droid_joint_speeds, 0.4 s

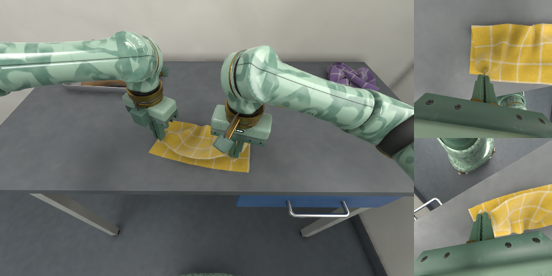R joints 79 24 -71 114 127 -136 -28, 412 -67 944, 0 0 -100, 28 96 0, 2. L joints 101 33 -96 105 122 -102 76, 471 124 940, 0 0 -100, -47 -88 0, 2. Torso joints 292. Base. Head 0 52. Camera 160 0 1320, 62 0 -79, 0 -100 0

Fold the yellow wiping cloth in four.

[0.43, -0.08, -0.12, 0.02, 0.27, 0.12, 0.53, 1.00, 0.16, -0.02, 0.13, -0.20, 0.25, -0.22, -0.40, 1.00, 0.002, 0.000, 0.000, 0.000, 0.00, 0.00]
